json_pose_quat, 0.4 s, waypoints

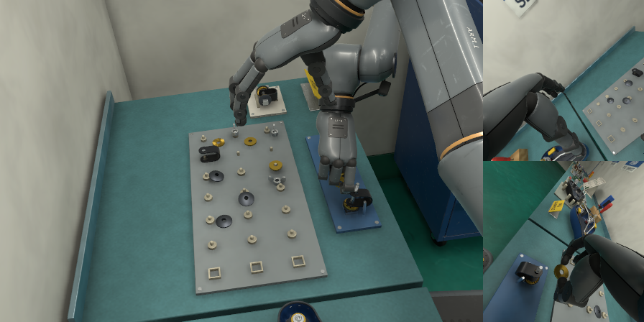R 398 -32 86, 10 2 -99, 7 100 3, 12, tips 17 26 107, 26 65 109, 6 45 65, -13 42 58. L 497 92 369, 0 0 -100, -100 0 0, 96, tips 17 13 122, 29 -106 123, 6 -107 125, -18 -107 121. Camera 516 642 753, 7 -75 -66, -100 -1 -8
{"right": {"position": [0.398, -0.032, 0.086], "rotation": [0.049, 0.037, 0.998, 0.014], "gripper": 0.012, "thumb": [0.017, 0.026, 0.107], "index": [0.026, 0.065, 0.109], "middle": [0.006, 0.045, 0.065], "ring": [-0.013, 0.042, 0.058]}, "left": {"position": [0.497, 0.092, 0.369], "rotation": [0.000, 0.707, -0.707, 0.000], "gripper": 0.096, "thumb": [0.017, 0.013, 0.122], "index": [0.029, -0.106, 0.123], "middle": [0.006, -0.107, 0.125], "ring": [-0.018, -0.107, 0.121]}}

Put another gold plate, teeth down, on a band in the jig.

{"right": {"position": [0.389, -0.034, 0.084], "rotation": [0.043, 0.036, 0.998, 0.012], "gripper": 0.008, "thumb": [0.018, 0.027, 0.107], "index": [0.026, 0.061, 0.107], "ring": [-0.013, 0.041, 0.059]}}
